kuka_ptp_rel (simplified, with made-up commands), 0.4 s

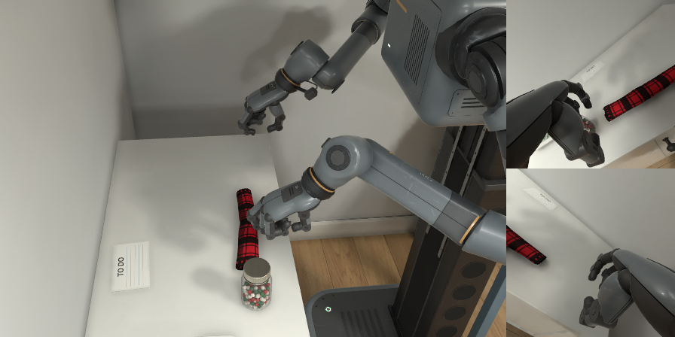R joints -18 55 -39 139 -8 -65 63, 370 -197 106, 1 -1 -100, 100 -1 1, 16, tips 17 24 108, 26 69 109, 6 44 75, -13 41 66. L joints -18 37 -40 137 -13 -74 51, 374 155 116, 0 -1 -100, -100 -2 0, 28, tips 17 -16 108, 27 -77 109, 6 -44 75, -13 -40 66. Torso joints 754. Camera 507 854 857, -9 -77 -63, -99 10 1

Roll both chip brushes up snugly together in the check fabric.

R: GRIP(16.2)
L: PTP_REL {A1 -2.07, A2 2.47, A3 2.41, A4 2.26, A5 2.36, A6 1.72, A7 -1.58}
